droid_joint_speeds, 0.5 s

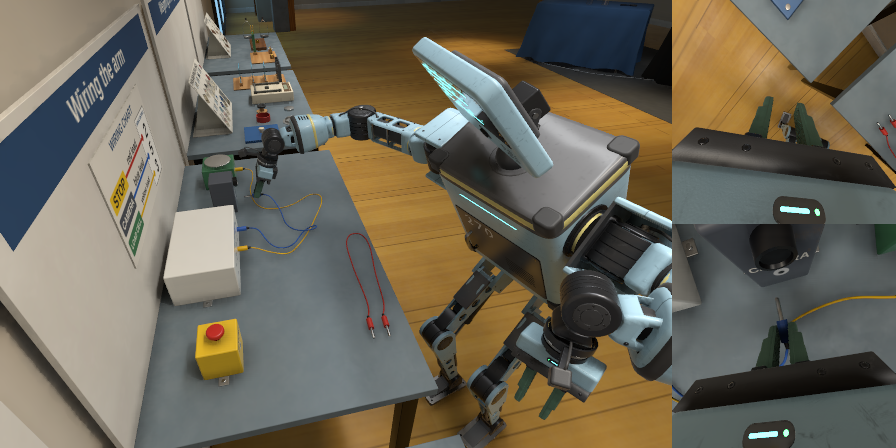R joints 99 85 -75 70 89 -61 5, 489 -716 56, 36 -12 -93, -33 -94 0, 13. L joints 152 75 -103 133 -85 93 -111, 403 334 194, 20 5 -98, 20 -98 -1, 31. Torso joints 350. Base. Camera 842 463 818, -40 -69 -61, -86 51 -2

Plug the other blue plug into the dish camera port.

[0.02, -0.10, 0.03, -0.22, 0.02, -0.03, -0.14, 1.00, 0.00, 0.00, 0.00, 0.00, 0.00, 0.00, 0.00, 0.72, 0.000, 0.000, 0.000, 0.000]
